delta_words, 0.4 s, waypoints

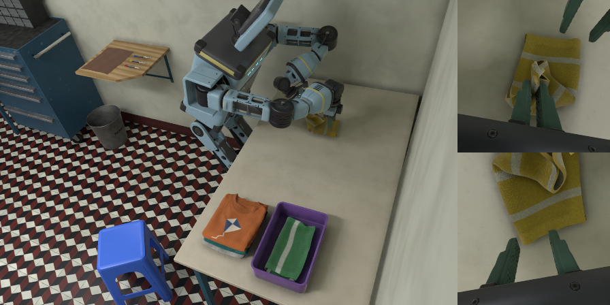R 332 1264 1403, 3 100 5, 48 -6 88, 40. L 246 1259 1500, 65 74 -19, -38 11 -92, 9. Base. Camera 2118, -10 70 70, 99 13 0

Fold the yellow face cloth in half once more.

R right 17 down 39 away 23 tipnear 3 tipleft 1 L right 0 close 2
